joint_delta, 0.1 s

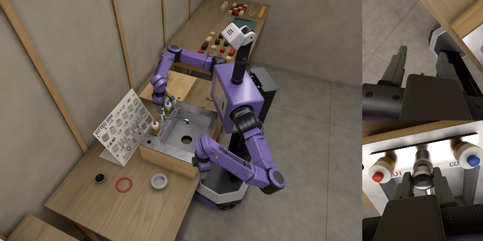R joints 98 33 94 104 58 118 -114, 462 -77 287, 0 0 -100, -57 -82 0, 35. L joints 153 101 53 128 -14 -157 100, 340 399 327, 0 0 -100, 0 -100 0, 51. Torso joints 764. Base. Camera 540 917 1323, -13 -64 -76, -98 20 0

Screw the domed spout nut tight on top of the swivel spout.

R497501499503499497504490 B500500500
